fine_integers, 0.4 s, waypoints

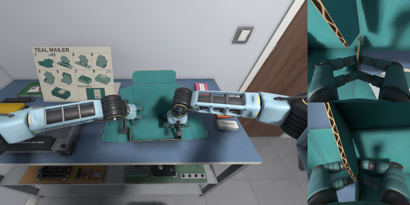R 494 -101 865, 22 -1 -97, 0 100 -1, 0, tips 18 -9 105, 19 4 103, -19 6 105, -19 -7 105. L 536 97 898, 55 -16 -82, 10 99 -13, 0, tips 19 7 106, 19 -5 108, -19 -5 107, -19 4 106. Base. Head 0 45. Camera 133 -1 1380, 71 0 -71, 0 -100 0
49404,-10072,86458,59,29171,-92,0,1846,-861,10498,1857,402,10323,-1857,612,10479,-1857,-681,10527,53559,9729,89794,685,25370,-2093,0,1854,666,10619,1857,-548,10802,-1857,-508,10662,-1857,377,10570,0,0,0,-13,7837

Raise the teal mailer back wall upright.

49978,-10018,85117,-24,27275,31,0,1857,87,9793,1857,-730,9353,-1857,-887,8978,-1857,876,8996,53590,9829,88897,625,25433,-2125,0,1844,-589,9653,1857,1333,8800,-1857,1282,8893,-1857,-1330,8818,-9,-7,1,-31,7829
